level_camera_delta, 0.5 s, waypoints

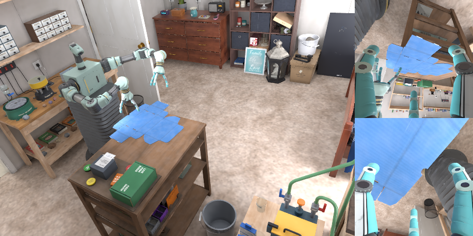R -534 1152 1739, 0 100 0, -84 0 55, 142, tips 0 -82 147, 71 41 147, -71 41 146. L -309 1071 1914, -22 82 -53, 91 36 18, 142, tips 0 82 147, 71 -41 147, -71 -41 147. Base. Camera 2053, -8 60 80, 99 13 0

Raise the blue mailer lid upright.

R499500500t500499499i500500500m500500500 L499500500 B545412499
